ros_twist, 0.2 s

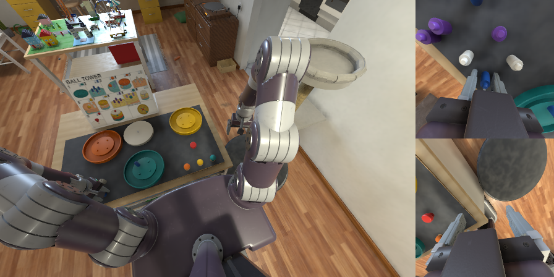R 345 -316 922, 0 0 -100, -41 -91 0, 94. L 305 416 805, 0 0 -100, 70 -72 0, 35. Base. Camera 5 -22 1569, 48 -17 -86, -34 -94 0

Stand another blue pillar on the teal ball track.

right_twist: {linear: {x: 0.000, y: 0.000, z: 0.000}, angular: {x: 0.00, y: 0.00, z: 0.00}}
right_gripper: {position: 0.094}
left_twist: {linear: {x: 0.000, y: -0.002, z: 0.000}, angular: {x: 0.00, y: 0.00, z: 0.00}}
left_gripper: {position: 0.000}
cmd_vel: {linear: {x: 0.000, y: 0.000}, angular: {z: 0.00}}
